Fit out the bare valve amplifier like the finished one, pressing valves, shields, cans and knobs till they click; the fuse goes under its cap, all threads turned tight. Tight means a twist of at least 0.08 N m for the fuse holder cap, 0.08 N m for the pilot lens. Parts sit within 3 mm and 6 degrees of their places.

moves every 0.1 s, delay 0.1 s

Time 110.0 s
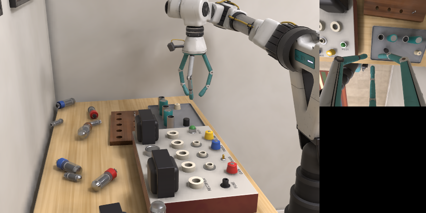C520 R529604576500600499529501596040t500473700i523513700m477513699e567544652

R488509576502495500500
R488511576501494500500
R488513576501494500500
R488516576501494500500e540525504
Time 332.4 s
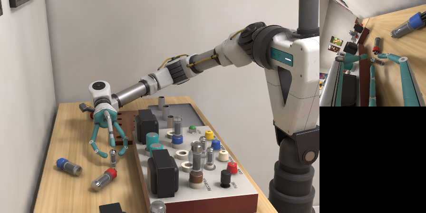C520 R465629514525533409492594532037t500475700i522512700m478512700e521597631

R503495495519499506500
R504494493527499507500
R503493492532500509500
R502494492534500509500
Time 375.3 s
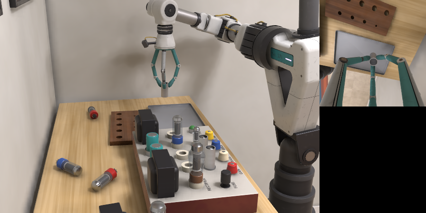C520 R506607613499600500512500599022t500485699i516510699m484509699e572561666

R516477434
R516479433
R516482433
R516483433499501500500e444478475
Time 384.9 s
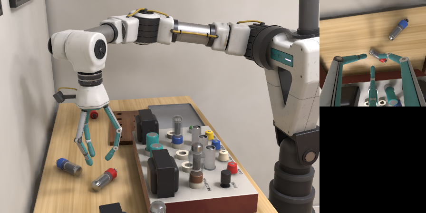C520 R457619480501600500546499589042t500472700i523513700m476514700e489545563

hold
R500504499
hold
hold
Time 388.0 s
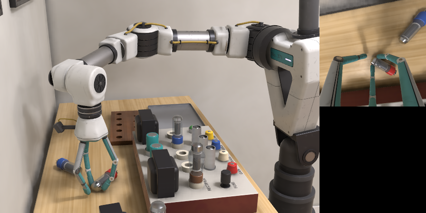C520 R457637477500600500549500587036t500472700i519510702m480511702e488554561

R505475506
R509468513499500500500
R514466521498500500500e501481533
R517469527494500502500
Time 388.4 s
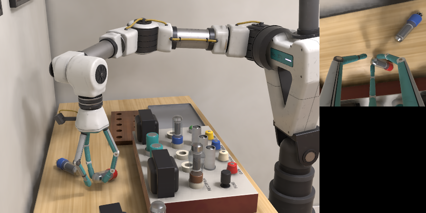C520 R458630479499600500549501587036t500472700i519510701m480511702e488550564

R519474532487500507500
R520480535479500511500
R521485535475500514500
R520489533475500514500
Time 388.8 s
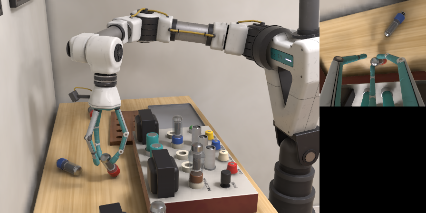C520 R463621489492599486549516586036t500472700i519510701m480511702e490545586

R518493524480499511500
R513497516486499507500
R508499507
R504501502
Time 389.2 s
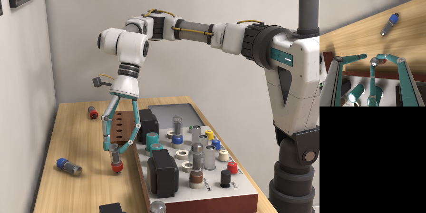C520 R468618497478590461544544578036t500472700i519510701m480511702e498549612

R503503499
R502505499
R501504499
hold
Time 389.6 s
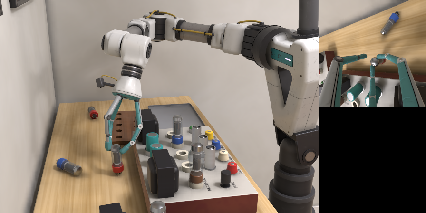C520 R469619498478589459543547577036t500472700i519510701m480511702e499550614

hold
hold
R503499502497500502500
R504497504495500503500
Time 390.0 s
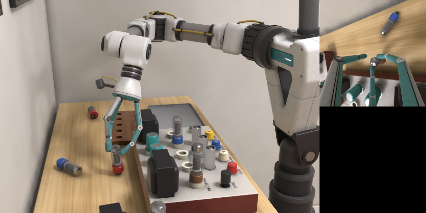C520 R468619498478589459543547577035t500472700i519509701m479510702e499551614

R505496506492500504500
R506496506492500504500
R505499504494500504500
R503502501
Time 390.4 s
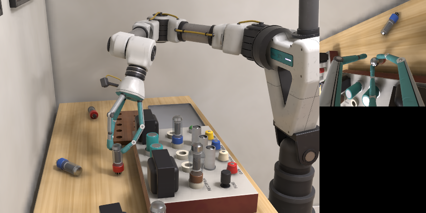C520 R469618499474584452541555573036t500472700i519510701m479511702e502553621

hold
hold
hold
hold
Ri498500500m502500500
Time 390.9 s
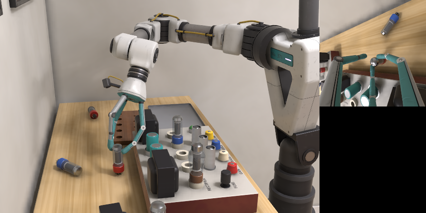C520 R470619499473582451540557572036t500472700i519510702m479511703e503554623

Ri500500501m500500501
Rt500499500i501501500m499501500
Rt500498500i501501500m499501500
Rt500497500i502502499m498501499
Rt500496500i503502500m497502500
Rt500496500i507504499m494504498
Rt500499500i505503499m496503498
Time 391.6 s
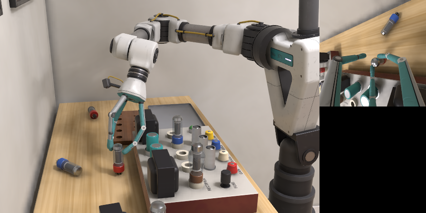C520 R470619499473582451540557572042t500469700i522511701m477512702e503554623

Rt500502500i502502499m498502498
Rt500503500m501500499
R501499499502500499500t500503500i499500499
R501499498506500496500
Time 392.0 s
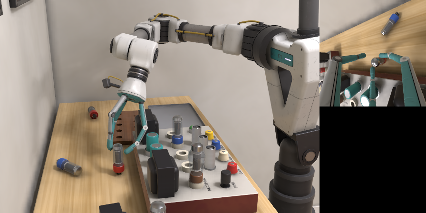C520 R470619499473582451540557572048t500469700i526514700m473515700e503554623

R500500497513500492500e486487475
R499502496522500488500
R499502495528500485500
R499502494530500484500
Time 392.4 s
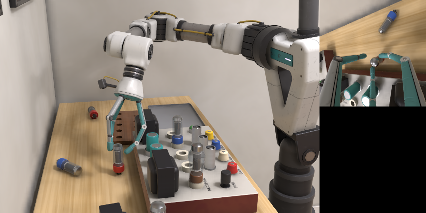C520 R470620500480590462545543578046t500471700i525514699m474515700e499550614

R500501495527500485500m501500500
R501500496522500488500
R502499498514500493500
R502499499507500497500
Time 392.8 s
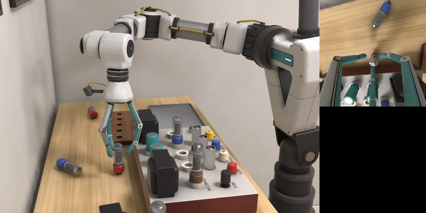C520 R470622500497600493549507587046t500471700i525514699m475515700e491544592

hold
hold
R501499500
hold
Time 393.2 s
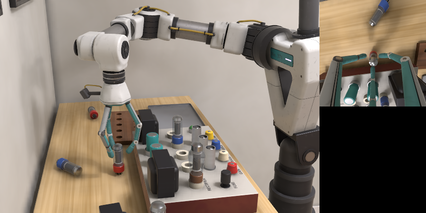C520 R470622501500600499549500587045t500471700i525514699m475515700e490544588

Rt500503500i497499500m503498500
Rt500505500i496498500m505497500
Rt500505500i496498500m505497500
Rt500505500i496498500m505497500
Rt500505500i496498500m505497500
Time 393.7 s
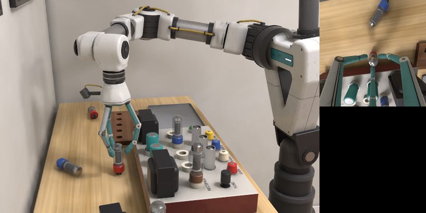C520 R470622501500600499549501587038t500475700i522513699m478513700e490544588

Rt500505500i496498500m505497500
Rt500505500i496498500m505497500
Rt500501500i499500500m501499499
Rt500505498i493496498m508496497
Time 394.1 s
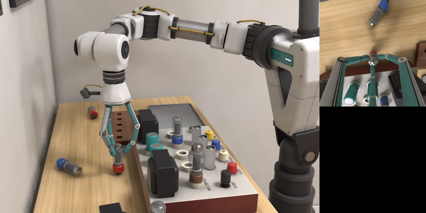C520 R470622501500600499549501587027t500481700i519511700m483510700e490544588

Rt500510496i486492495m514492494
R501498499t500514495i481489493m519489493
R501494499
R501487499
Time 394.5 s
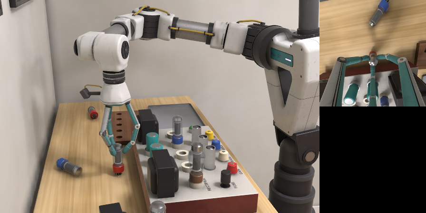C520 R470622501500600499549501587025t500483699i518510699m485509699e490544588

R502473499
R504460498
R509448495
R517443493501500500500e505473494
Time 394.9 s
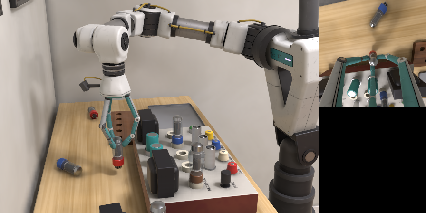C520 R471614501500600499549501587024t500483699i518510699m485509699e491540588

R526444488e506470491
R535449484
R544459479
R550469476
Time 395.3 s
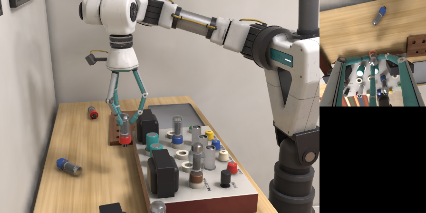C520 R478596497500600500549500587024t500483699i518510699m485509699e493530585

R555480474
R558490474
R558499473
R557506473
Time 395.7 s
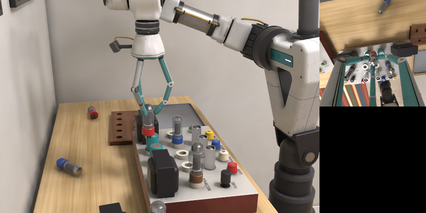C520 R496587489500600500549500587024t500483699i518510699m485509699e494524577

R554516475
R548522478e500502472
R535524485t500511497i481490493m518491494e500503480
R521520491e498507489
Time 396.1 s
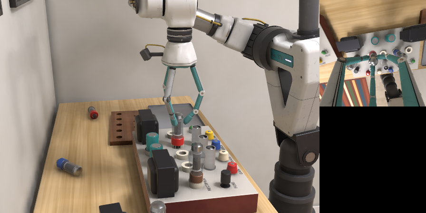C520 R514592480500600500549500587024t500483699i518510699m485509699e494523566

R509513496e498507495
hold
hold
R502500500
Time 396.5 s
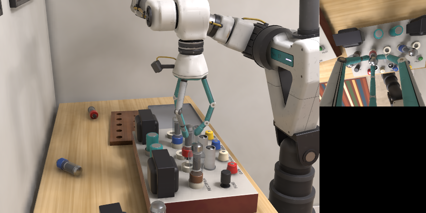C520 R519598478500600500549500587024t500483699i518510699m485509699e494524563

hold
hold
R501502499501500500500
R502506498502500499500
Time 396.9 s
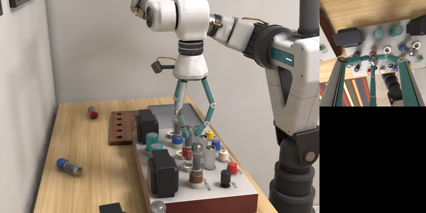C520 R520598478500600500549500587024t500483699i518510699m485509699e494524563

R501510498503500499500
R501511498
R501510499
R502509499
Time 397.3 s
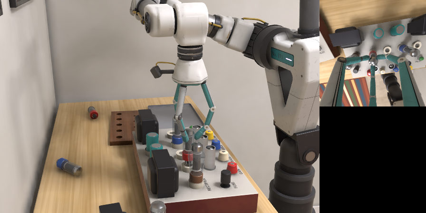C520 R520601478501600502549497587024t500483699i518510699m485509699e493526561

R502508499
R502508499
R501507500
hold
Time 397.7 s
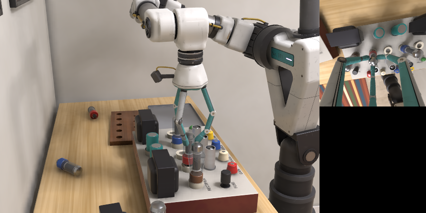C520 R520603478501600503549497587024t500483699i518510699m485509699e493527560

hold
hold
R501505499t500514496i477489491m521489492
R501507499t500517494i473486488m525486489
R501511499t500518494i472486488m526486489
